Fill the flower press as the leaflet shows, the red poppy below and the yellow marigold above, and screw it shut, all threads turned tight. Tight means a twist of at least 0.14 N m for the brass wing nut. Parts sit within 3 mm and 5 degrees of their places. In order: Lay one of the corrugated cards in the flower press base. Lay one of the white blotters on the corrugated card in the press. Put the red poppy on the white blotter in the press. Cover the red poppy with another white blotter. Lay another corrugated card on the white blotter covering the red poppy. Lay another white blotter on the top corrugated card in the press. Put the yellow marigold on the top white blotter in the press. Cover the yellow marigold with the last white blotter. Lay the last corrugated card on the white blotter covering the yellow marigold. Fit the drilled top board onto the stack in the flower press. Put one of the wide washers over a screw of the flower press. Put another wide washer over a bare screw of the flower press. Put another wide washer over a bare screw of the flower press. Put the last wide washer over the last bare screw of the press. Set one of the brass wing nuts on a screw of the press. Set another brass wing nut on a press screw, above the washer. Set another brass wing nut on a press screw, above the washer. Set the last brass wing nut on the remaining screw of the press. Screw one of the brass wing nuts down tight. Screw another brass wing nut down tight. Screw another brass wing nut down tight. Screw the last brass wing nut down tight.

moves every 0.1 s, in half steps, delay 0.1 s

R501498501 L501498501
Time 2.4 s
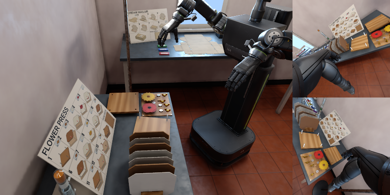C538 R526596496500600500413500451081t513490603i518589604m503590605r489590602l476588586e559552583 L590608417500600500587500549081t513510603i518411604m503410605r489410602l476412586e684573413

hold
Li501500500r500509501l500502501
Lm501500500r500536496l502520506
Li502500500m502500500r502554473l505545497
R501500504 Lr502544457l506552473
Lr502521462l504533460
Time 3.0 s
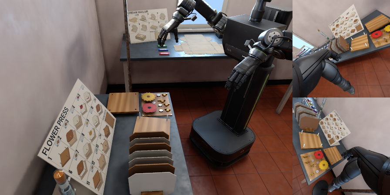C538 R526596496500600500413500451081t513490603i518589604m503590605r489590602l476588586e559552583 L590608417500600500587500549081t513510603i519411604m504410605r489446597l478434591e684573413

hold
Ll500500488
Lr500500498l500500496
Lr500499497
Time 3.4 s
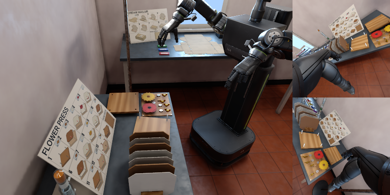C538 R526596496500600500413500451081t513490603i518589604m503590605r489590602l476588586e559552583 L590608417500600500587500549081t513511603i520411604m505410605r491467559l482468552e684573413

Ri501500500r500491501l500498501 Lr500499497
Rm501500500r500464495l502480506 Ll500499499
Ri502500500m502500500r502446473l505455497
Rr502457456l506448473
Rr502480463l503468461
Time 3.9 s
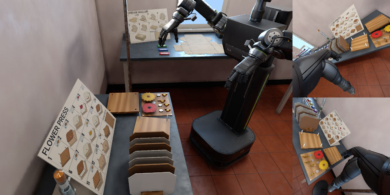C538 R526596496500600500413500451081t513490603i519589604m504590605r489553596l478566591e559552583 L590608417500600500587500549081t513511603i520411604m505410605r491466556l482467550e684573413

Rl502489470
Rl500500486
Rr500500495l501500495 Li500501500
Rr500500498l501500498 L501496504t500494501i500509501m500506500
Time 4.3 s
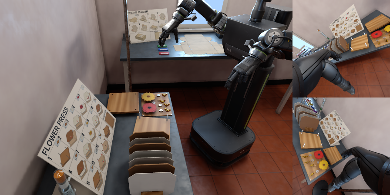C538 R526596496500600500413500451081t513489603i520589604m505590605r491533559l482532553e559552583 L590608417500600500587500549081t513511603i520411604m505410605r491466556l482467550e684573413

Rr500500498l500500499 L501490504t500489501i500514501m500512500
Rr500500499 Lt500489501i500514501m500512500
L501492501t500488500i500512500m500512500
Lt500488500i500511500m500512500
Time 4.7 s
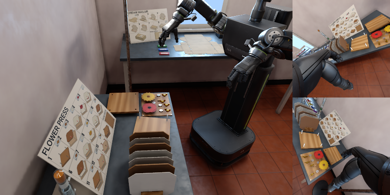C538 R526596496500600500413500451081t513489603i520589604m505590605r491533557l482532551e559552583 L590607417500600500587500549066t513501605i520424606m505421605r491466556l482467550e684572413

L501496501t500488500i500510500m500512500
Lt500487500i500512500m500512500
Lt500489500i500513500m500512500
Lt500490500i500507500m500512500
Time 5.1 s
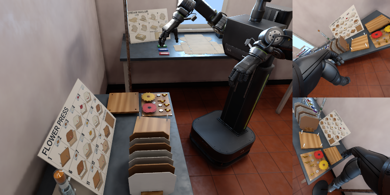C538 R526596496500600500413500451081t513489603i520589604m505590605r491533556l482532551e559552583 L590607417500600500587500549038t513487605i520438606m505435605r491466556l482467550e684572413

Lt500490500i500506500m500505500
Lt500497500m500506500
L502498506t500496500
Lt500498499i500503499m500502499
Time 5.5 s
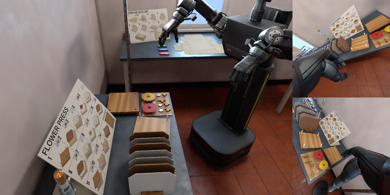C538 R526596496500600500413500451081t513489603i520589604m505590605r491533556l482532551e559552583 L590607417500600500587500549017t513476605i520447606m505445605r491466556l482467550e684572413

Lt501491497i499505498m500504498r500500498l501500499
Lt500498499i500501499m500501499r500500499l501500500
Lt500495499i500502499m500503499r500500499l500500499
L501498501t500492498i500503499m500504499r500500498l500500498
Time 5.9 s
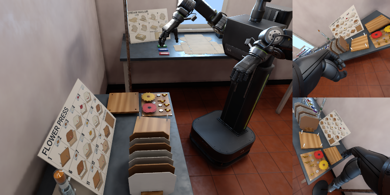C538 R526596496500600500413500451081t513489603i520589604m505590605r491533556l482532551e559552583 L590607417500600500587500549007t513471603i519451604m505450604r492466555l482467549e684572413

Lt501489496i499505498m500506498
R501498501 L501496501t501493498i499503499m500504499r500500497l501500498
R501490501e499492499 L501490501t499509503i501495502m500495502r500500502l500500501e497490500
R501476501e499480499 L503476503r500500502e497476500
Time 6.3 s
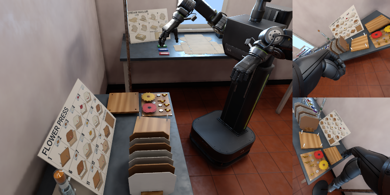C538 R526596496500600500413500451081t513489603i520589604m505590605r491533556l482532551e559552583 L590607417500600500587500549000t514463601i519454603m505455603r492466553l482467548e684572413

R503460503e499462499 L503460503l500501502e497460500
R503444503e500450497 L501444504r500500501l500500501e497446500
R503430503e501442499 L501430504l500500501e496438501
R500432503e500440497 L500430503e496438501
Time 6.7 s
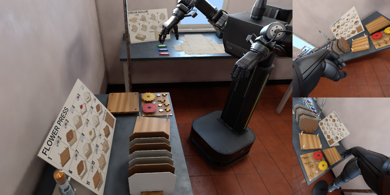C538 R526591496500600500413500451081t513489603i520589604m505590605r491533556l482532551e559548583 L590602417500600500587500549011t512473604i520449605m505449605r492467555l482467549e684567413

R500434503e500440497 L501432501e497438500
R500440503e499442499 L501438501e497440500
R501438501e499442499 L501438501e497440500
R503440503e499442499 L501440501e497440500
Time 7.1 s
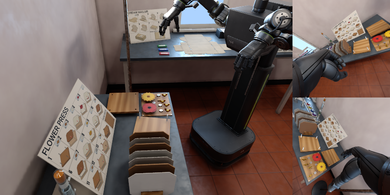C538 R526581496500600500413500451081t513489603i520589604m505590605r491533556l482532551e559538583 L590591417500600500587500549012t512473604i520449605m505449605r492467555l482467550e684558414

R503438503e499442499 L501438501e497438500
R501440504e499442499 L501440501e497438500
R500442503e499442499 L501440504e497440500
R500446503e499444499 L501446504e497442500
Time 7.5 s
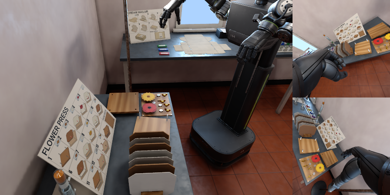C538 R526571496500600500413500451081t513489603i520589604m505590605r491533556l482532551e559529583 L590581417500600500587500549012t512473604i520449605m505449605r492467555l482467550e684548414

R501456501e497448497 L501456504e499448499
R503472503e497464497 L501472501e499464499
hold
hold
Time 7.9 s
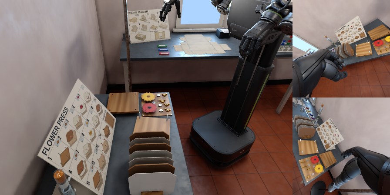C538 R526564496500600500413500451081t513489603i520589604m505590605r491533556l482532551e559520583 L590574417500600500587500549012t512473604i520449605m505449605r492467555l482467550e684540413

hold
hold
B501501499
B503505497
B506512494
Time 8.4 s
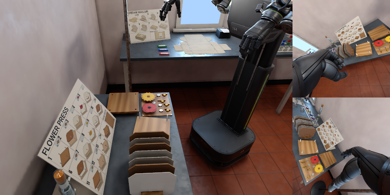C538 R526563496500600500413500452081t513489603i520589604m505590605r491533556l482532551e559519583 L590574417500600500587500549012t512473604i520449605m505449605r492467555l482467550e684539413

L501500499 B509520489
B513527485
B517534482
B521540479
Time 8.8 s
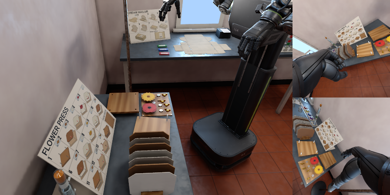C538 R525563493500600500411500454081t513489603i520589604m505590605r491533556l482532551e561519578 L586573412500600500589500546012t512473604i520449605m505449605r492467555l482467550e681539404

B523545475
B526549472
B528554470
B530558468
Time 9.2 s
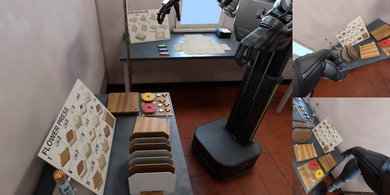C538 R523563481500600500408500461081t513489603i520589604m505590605r491533556l482532551e564519564 L578574395500600500592500540012t512473604i520449605m505449605r492467555l482467550e671539382

B532560467
B533562466
B533563465
B533564464
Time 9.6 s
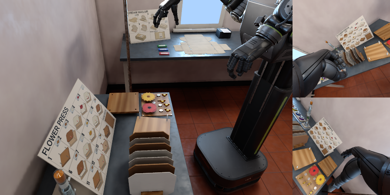C538 R518563465500600500405500470081t513489603i520589604m505590605r491533556l482532551e567519544 L564574375500600500595500530012t512473604i520449605m505449605r492467555l482467550e656539353

B533563465
B533562466
B532559467
B530556469
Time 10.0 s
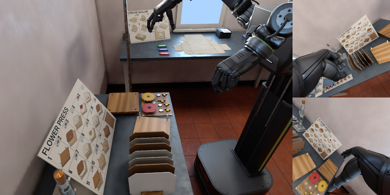C538 R511563450500600500402500480081t513489603i520589604m505590605r491533556l482532551e568519523 L548574355500600500598500520012t512473604i520449605m505449605r492467555l482467550e636539323

B527552471
B524548473
B522543476
B519537480
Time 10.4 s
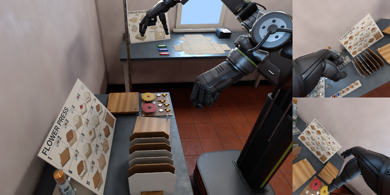C538 R504564438500600500401500489081t513489603i520589604m505590605r491533556l482532551e568519506 L532574340500600500599500511012t512473604i520449605m505449605r492467555l482467550e618539301

B516531483
B512524487
B508517491
B505510495
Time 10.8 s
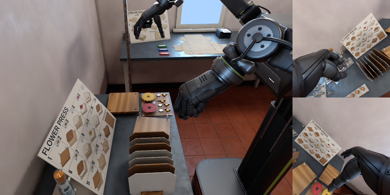C538 R499563431500600500400500494081t513489603i520589604m505590605r491533556l482532551e567519496 L522574332500600500600500506012t512473604i520449605m505448605r492467555l482467550e605539288

hold
hold
hold
hold
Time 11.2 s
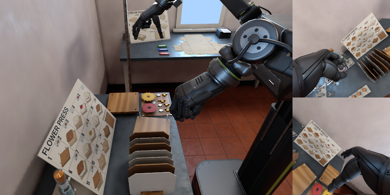C538 R498563430500600500400500495081t513489603i520589604m505590605r491533556l482532551e566519494 L520574331500600500600500505012t512473604i520449605m505448605r492467555l482467550e603539286

hold
hold
R504502499496500498500
R509510492488502492500
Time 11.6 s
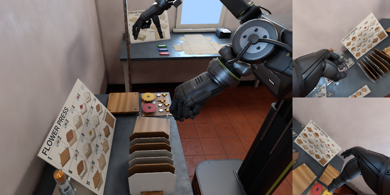C538 R498563430500600500400500495081t513489603i520589604m505590605r491533556l482532551e566519494 L520574331500600500600500505012t512473604i520449605m505448605r492467555l482467550e603539286

R517524477474506483500
R525538456456514472500e484522503
R534550435437522457500e478532506
R543550416420532440500e474544510
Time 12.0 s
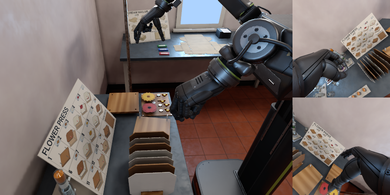C538 R500567426507599489400507497081t513489603i520589604m505590605r491533556l482532551e565521494 L520574331500600500600500505012t512473604i520449605m505448605r492467555l482467550e603539286

R548546404404542425500e469558514
R549530398391556407500e468570518
R536512399383572389500e468580521
R512494411378586371500e467592524
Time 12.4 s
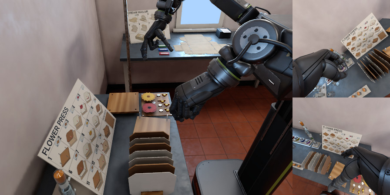C538 R508574410533575442410543505081t513489603i520589604m505590605r491533556l482532551e561529496 L520574331500600500600500505012t512473604i520449605m505448605r492467555l482467550e603539286

R481484434376600351500e472598525
R444486464378610332500e478608530
R409506503384618317500e484608527
R381542541389622305500e492614531
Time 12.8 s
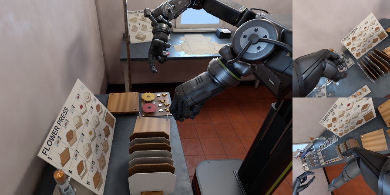C538 R507570396517496402465593490081t513489603i520589604m505590605r491533556l482532551e556543500 L520574331500600500600500505012t512473604i520449605m505448605r492467555l482467550e603539286

R371590577393624295500e501614531
R379642605399624290500
R406690620407622289500
R445726628413618294500
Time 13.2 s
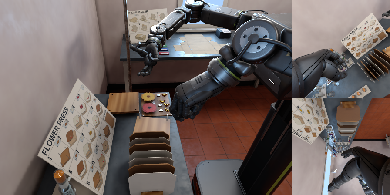C538 R485578405431471434537566434081t513489603i520589604m505590605r491533556l482532551e555560504 L520574331500600500600500505012t512473604i520449605m505448605r492467555l482467550e603539286

R489742630421616303500e527588527
R529740632431612313500e538582533
R558722641442610329500e544568538
R580690648454604348500e553552544
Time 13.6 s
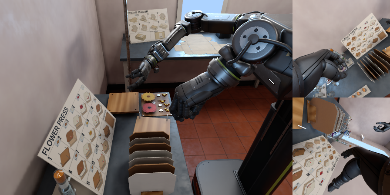C538 R478616427414549486511491401081t513489603i520589604m505590605r491533556l482532551e560574509 L520574331500600500600500505012t512473604i520449605m505448605r492467555l482467550e603539286

R591652652465596370500e555534547
R593616642475584391500e558522547
R585582623484568413500e553516541
R569554593488552436500
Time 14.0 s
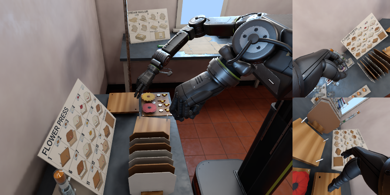C538 R492645450470595502447485416081t513489603i520589604m505590605r491533556l482532551e569581517 L520574331500600500600500505012t512473604i520449605m505448605r492467555l482467550e603539286

R547532562493534458500
hold
R512504513
hold
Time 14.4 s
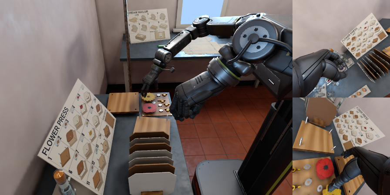C538 R502653463498600500427499432081t513489603i520589604m505590605r491533556l482532551e574582521 L520574331500600500600500505012t512473604i520449605m505448605r492467555l482467550e603539286

R504498502501500499500
hold
hold
hold
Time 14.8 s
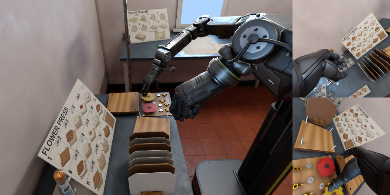C538 R502653463500600500426500432081t513489603i520589604m505590605r491533556l482532551e575582521 L520574331500600500600500505012t512473604i520449605m505448605r492467555l482467550e603539286

L500502503497504500500
L492510509494514500500
L483522520487528498500e473500508
L473538532482546497500e455508513
L460556546475564498500e440518516
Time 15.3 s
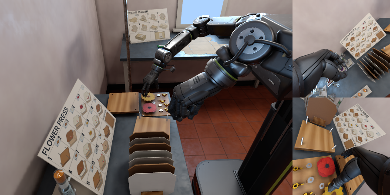C538 R502653463500600500427500432081t513489603i520589604m505590605r491533556l482532551e575582521 L519575332500600497600499499012t512473604i520449605m505448605r492467555l482467550e602539286

L450574561472580501500e425530521
L444592576470592502500e413544526
L445610592471602507500e409558530
L447624603474608513500e407578534
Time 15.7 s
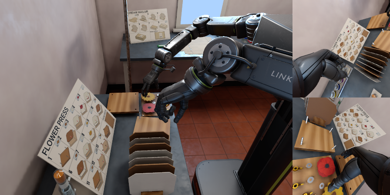C538 R502653463500600500427500432081t513489603i520589604m505590605r491533556l482532551e574582521 L511585340498598483592496461012t512473604i520449605m505448605r492467555l482467550e591542289

L453632613481610517500e413594537
L463634618486608523500e423612536
L473632617493600528500e432616538
L482624609500588530500e449620539
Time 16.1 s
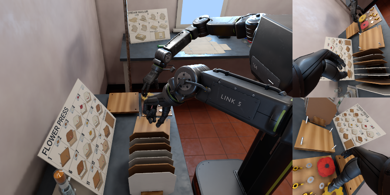C538 R502653463500600500427500432081t513489603i520589604m505590605r491533556l482532551e575582521 L503605357479595477556492418012t512473604i520449605m505448605r492467555l482467550e577555295

L490610597502572530500e464614537
L498590582505558527500e480598529
L502570562504542523500e487578525
L503548543505528517500e495554515
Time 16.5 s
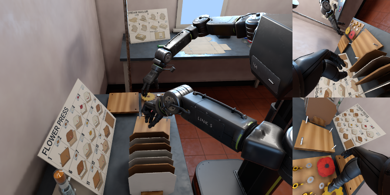C538 R502653463500600500427500432081t513489603i520589604m505590605r491533556l482532551e575582521 L499623373458590490517497401012t512473604i520449605m505448605r492467555l482467550e570572301

L503526524e496534511
hold
hold
hold
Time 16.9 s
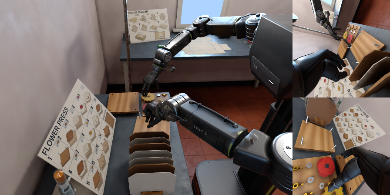C538 R502653463500600500427500432081t513489603i520589604m505590605r491533556l482532551e575582521 L499629379450587497505500400012t512473604i520449605m505448605r492467555l482467550e570579303

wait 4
L503500497
hold
hold
hold
L503514497
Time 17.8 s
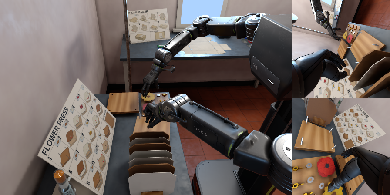C538 R502653463500600500427500432081t513489603i520589604m505590605r491533556l482532551e575582521 L499629379450587498505500400012t512473604i520449605m505448605r492467555l482467550e570580302

L502530496
L502550493
L502562493t500497500i500503500m500502500
L503558495t500495500i500505500m500505500
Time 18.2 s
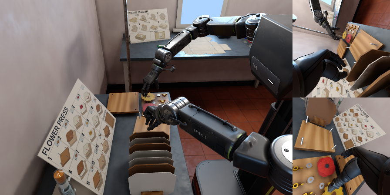C538 R502653463500600500427500432081t513489603i520589604m505590605r491533556l482532551e575582521 L499633378450587498505500400012t512473604i520449605m505448605r492467555l482467550e570581303

L503544497i500505500
L503526497t500496500i500505500m500505500
Lt500496500i500505500m500505500
L503504500t501500500i500503500m500505500
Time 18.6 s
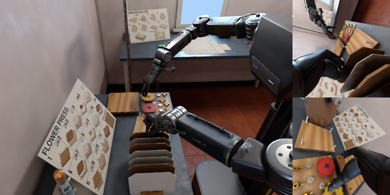C538 R502653463500600500427500432081t513489603i520589604m505590605r491533556l482532551e575582521 L499641378450587498505500400003t512469604i520454606m505453605r492467555l482467550e570585304

Lt501493497i499504498m500502498
Lt502484494i498506497m499504497r500500498l501500498
Lt503477490i497508496m499507495
L501496499t503480491i497509496r500500497
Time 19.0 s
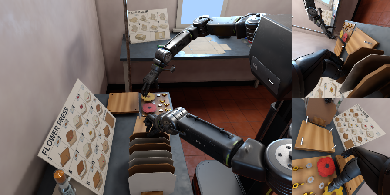C538 R502653463500600500427500432081t513489603i520589604m505590605r491533556l482532551e575582521 L499642378450587498505500400000t512468604i520456605m505455605r492467555l482467549e570585304

L501486499i497510496m500509496l501500498
L501472499t503481492r500500498
L503448500i498511495r500500498l500500498
L503424500
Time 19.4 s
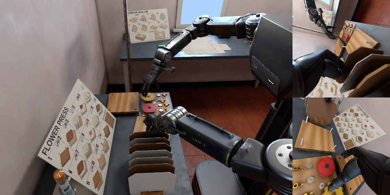C538 R502653463500600500427500432081t513489603i520589604m505590605r491533556l482532551e575582521 L499640378450587498505500400000t512467604i519455606m506455605r492467552l483467547e571585303

L503398500m498509495r500500498l500500498e496452490
L503378500
L503366500i497509496m499508495r500499498l500499498
L504366502499504501500
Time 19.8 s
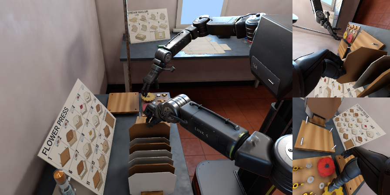C538 R502653463500600500427500432081t513489603i520589604m505590605r491533556l482532551e575582521 L499626378450587498505500400000t512467604i520456605m504456605r492467550l482467545e570578302

L508386506494508505500
L515412514489514512500
L521450524482524519500i498510496r500499499l500499499
L528486534477534526500
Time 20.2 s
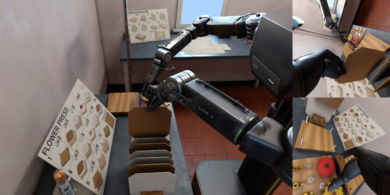C538 R502653463500600500427500432081t513489603i520589604m505590605r491533556l482532551e575582521 L500608379448585497502498400000t512467604i519455605m506455605r492466549l482466544e570571301

L533520543470542532500e483496517
L537546550465548536500
L541560555464552540500r499499499
L543568555464554540500
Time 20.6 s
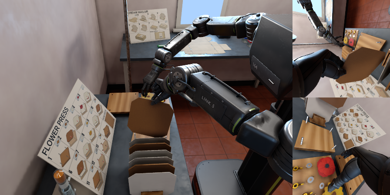C538 R502653463500600500427500432081t513489603i520589604m505590605r491533556l482532551e575582521 L504608385434575497483482403000t512467604i519455605m506455605r492465548l482465543e568569303

L543570555462556542500
L542570554462554542500
L542570554462554542500
L541570552462554542500
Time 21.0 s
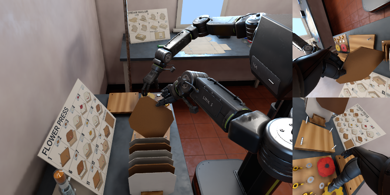C538 R502653463500600500427500432081t513489603i520589604m505590605r491533556l482532551e575582521 L509618394419559505463457418000t512467604i519455605m506455605r491464547l482465543e565573307

L541570552462554542500
L541570552461556540500
L539570551461556540500
L537570545462554542500
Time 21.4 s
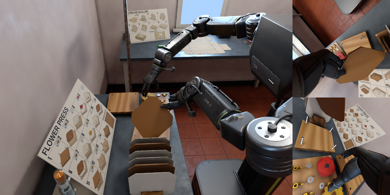C538 R502653463500600500427500432081t513489603i520589604m505590605r491533556l482532551e575582521 L515629403411542520455432442000t512467604i519455605m506455605r491464547l482465543e561578313

L532574539462554542500
L527578530462554542500
L520584520462554542500
L512586511462554542500
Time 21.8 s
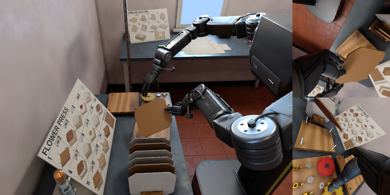C538 R502653463500600500427500432081t513489603i520589604m505590605r491533556l482532551e575582521 L520640410412528539460413472000t512467604i519455605m506455605r491464547l482465543e558583319

L508578503467546535500
L504564499473536527500
L503542497483524517500
hold
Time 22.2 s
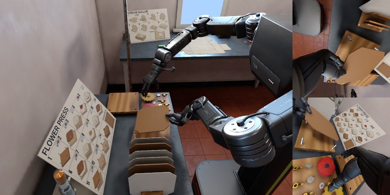C538 R502653463500600500427500432081t513489603i520589604m505590605r491533556l482532551e575582521 L521653412420520557475403498000t512467604i519455605m506455605r491464547l482465543e557587324

hold
hold
hold
hold
